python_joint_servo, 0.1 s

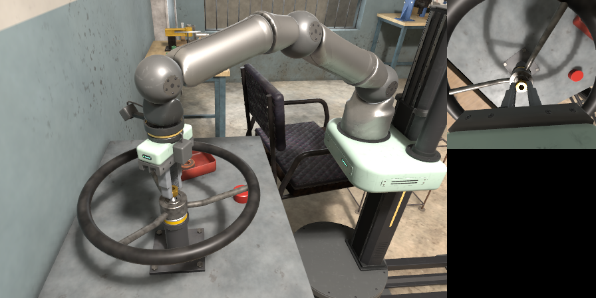R joints -23 57 23 44 -19 82 -110, 632 367 192, 0 0 -100, -51 -86 0, 22. Torso joints 485. Base. Camera 566 852 589, -6 -84 -54, -100 8 0
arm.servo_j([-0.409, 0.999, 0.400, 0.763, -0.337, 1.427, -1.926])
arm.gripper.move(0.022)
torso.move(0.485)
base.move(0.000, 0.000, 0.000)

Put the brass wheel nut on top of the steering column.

arm.servo_j([-0.407, 0.999, 0.399, 0.776, -0.338, 1.414, -1.924])
arm.gripper.move(0.012)
